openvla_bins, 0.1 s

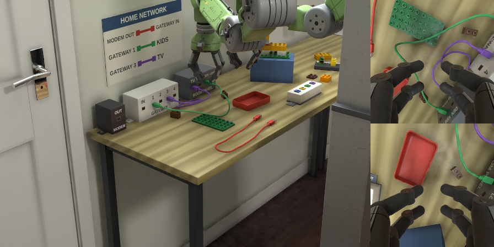R 204 -208 1953, 3 91 41, -93 -13 35, 24, tips 18 -20 147, 18 20 146, -18 20 147, -18 -20 147. L 70 -153 1842, 3 91 41, -96 -9 27, 24, tips 18 20 147, 18 -20 147, -18 -20 147, -18 20 147. Base. Camera 756, -2 -91 -42

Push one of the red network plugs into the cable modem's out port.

128 128 127 128 128 128 49 128 128 128 128 128 128 128 128 128 128 128 128 128 128 127 128 128 128 48 128 128 128 128 128 128 128 128 128 128 128 128 111 131 128
